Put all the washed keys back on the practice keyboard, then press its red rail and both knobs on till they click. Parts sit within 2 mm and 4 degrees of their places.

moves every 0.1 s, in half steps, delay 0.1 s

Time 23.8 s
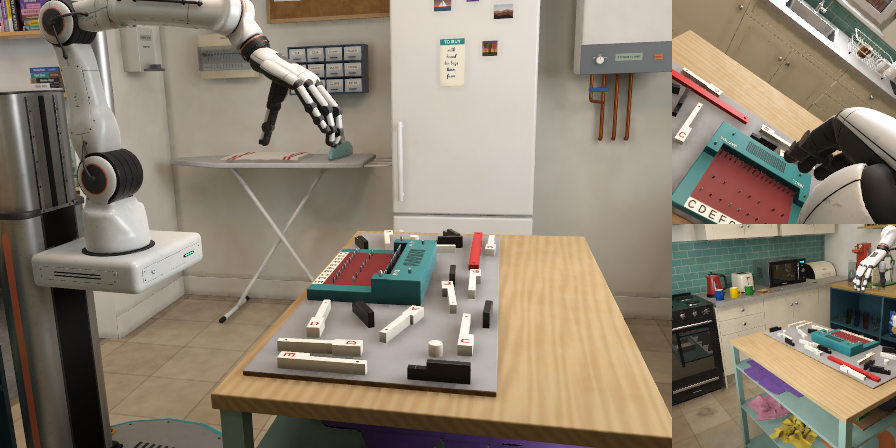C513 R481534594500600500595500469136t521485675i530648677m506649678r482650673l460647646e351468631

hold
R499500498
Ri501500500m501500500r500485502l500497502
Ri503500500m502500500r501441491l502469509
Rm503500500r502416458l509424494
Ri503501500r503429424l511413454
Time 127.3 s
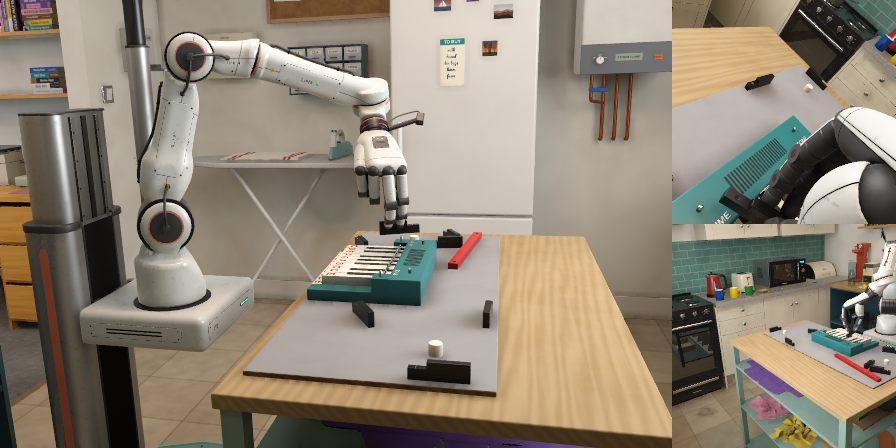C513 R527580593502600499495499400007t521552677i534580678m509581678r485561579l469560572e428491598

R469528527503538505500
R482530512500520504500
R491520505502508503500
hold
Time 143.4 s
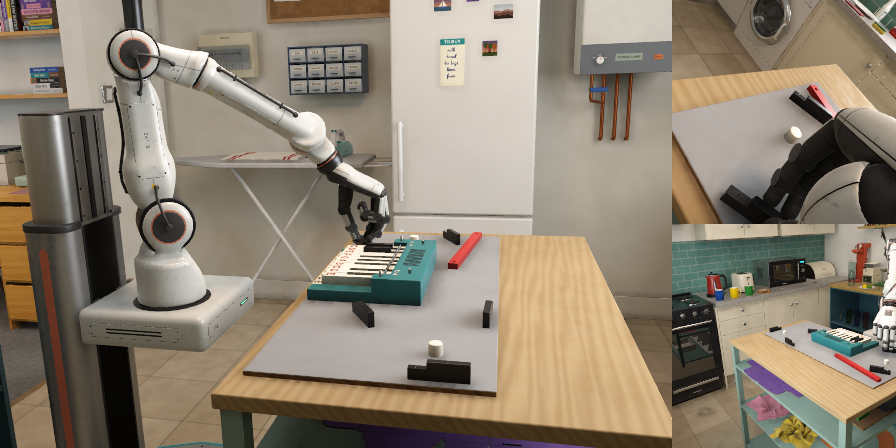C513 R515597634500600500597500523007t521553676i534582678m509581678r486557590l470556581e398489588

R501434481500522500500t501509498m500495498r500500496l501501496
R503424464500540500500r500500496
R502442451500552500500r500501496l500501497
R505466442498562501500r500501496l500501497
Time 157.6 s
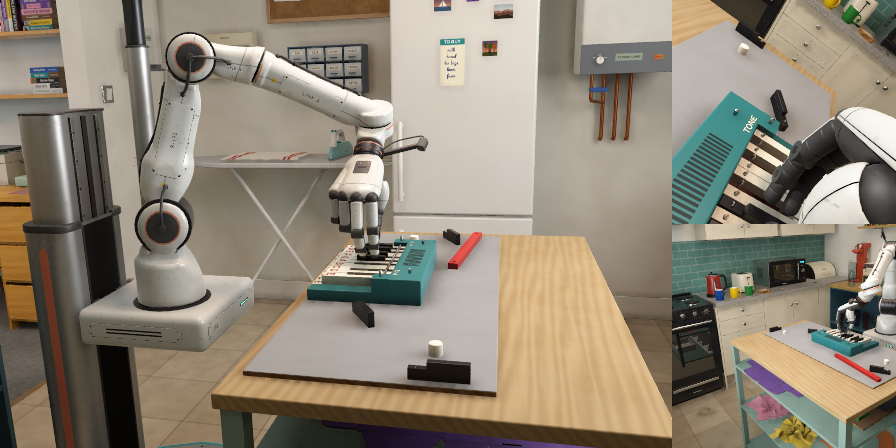C513 R517590574500600497471497404020t522546676i534587678m509587678r486557594l470555584e426490594

R496468463502462499500t500496501
R492478445503444501500t500503499
R490486432500434500500t500505499
R490490430499432498500
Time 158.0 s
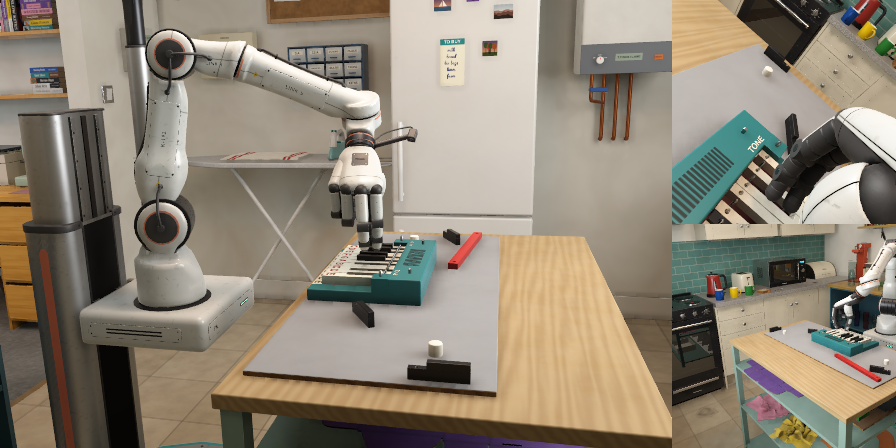C513 R517584565500600499504499400027t522540677i534589678m509589678r486557594l470556585e411488591

R491494434499434498500
R492496436499434498500
R492498440499442498500
R492498449499452498500
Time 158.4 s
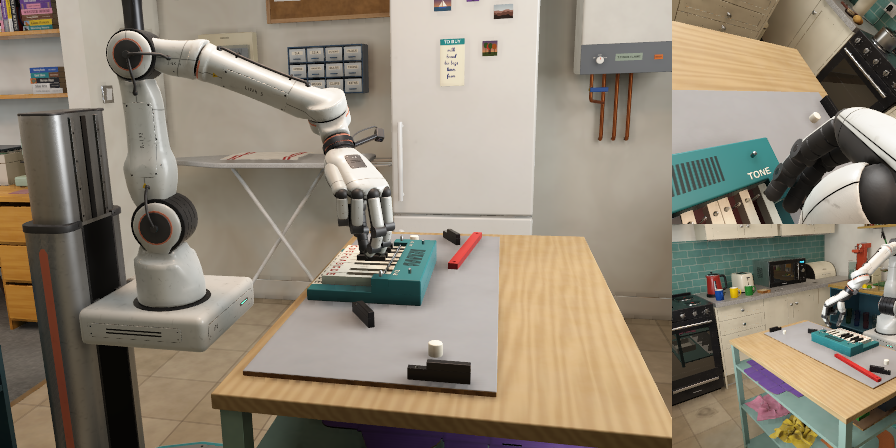C513 R515584551500600500552500415024t522543677i534589678m509589678r486557594l470556585e397489593

R494498453498454497500
R494498457500460496500
R495496462501468497500
R495496466499470498500
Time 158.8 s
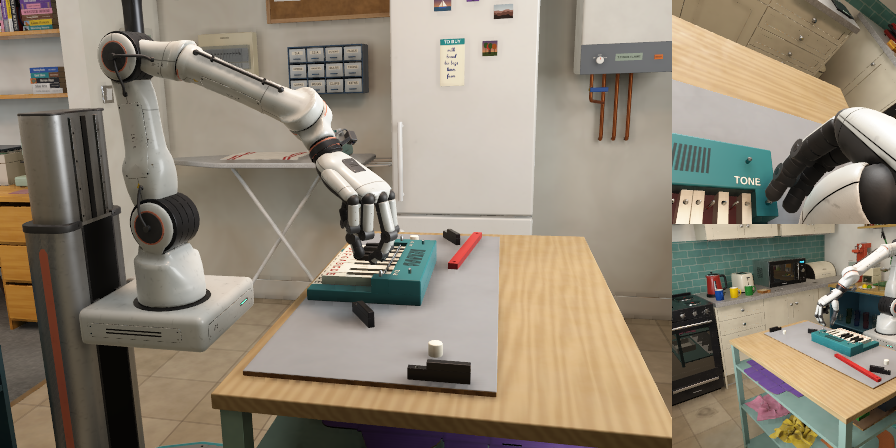C513 R514584542500600500577500437024t522544677i534589678m509589678r486557594l470556585e395489596

R496498468499470498500
R495500466499470498500
R496500468499470498500
R496500468500470500500
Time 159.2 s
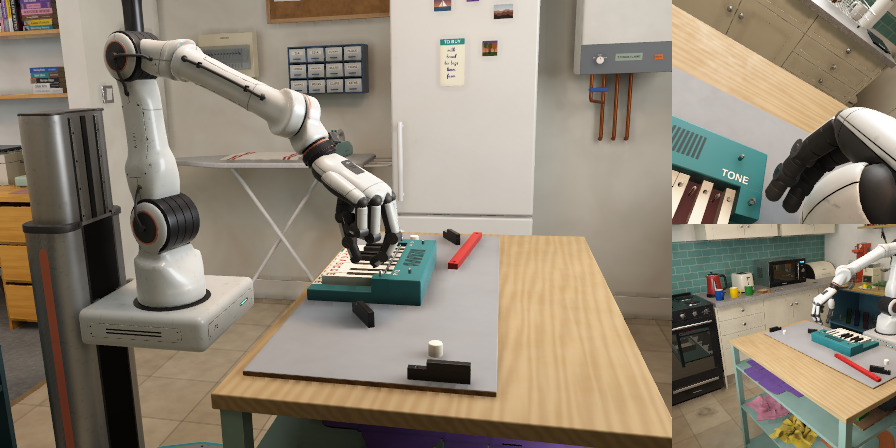C513 R514584535500600500590500456024t522544677i534589678m509589678r486557594l470556585e399489596

R496500468500470500500
R495502466502466499500
R495502462502462499500
R496502456500458500500
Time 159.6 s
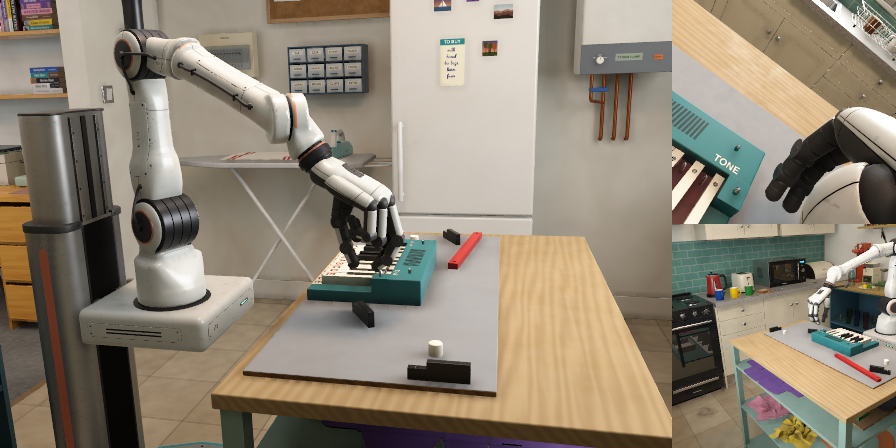C513 R513584528500600500598500481024t522544677i534589678m509589678r486557594l470556585e406488591

R495506455500454500500
R494516448500448500500
R494526448500448500500
R496534463501464502500
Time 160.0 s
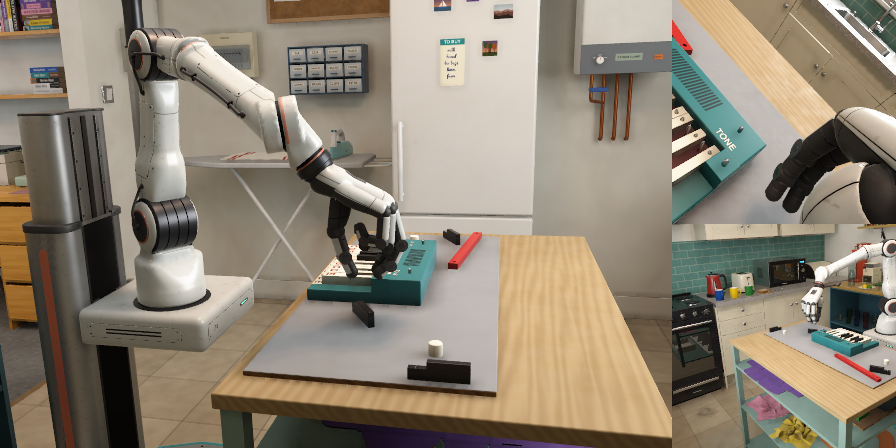C513 R512586518501600499598499518024t522544677i534589678m509589678r486557594l470556585e418490578

R496534484501484502500
R496520497500494500500
R497504499
hold
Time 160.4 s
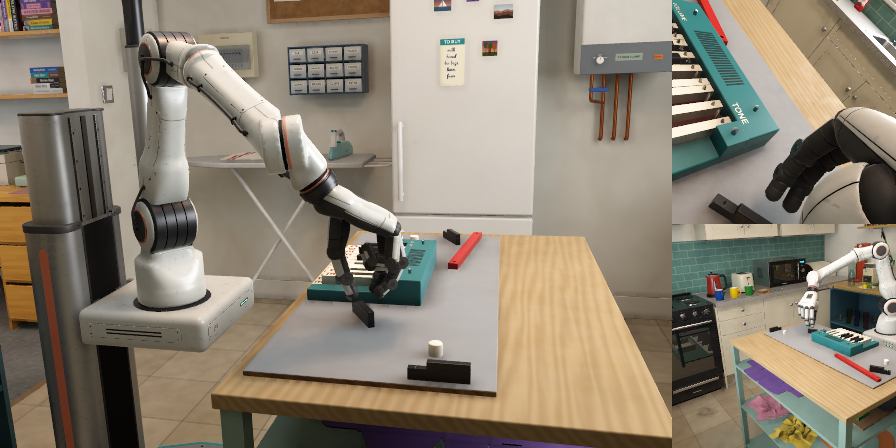C513 R512592514501600500595499531024t522544677i534589678m509589678r486557594l470556585e421491573

hold
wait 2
R499500503
hold
R499498503
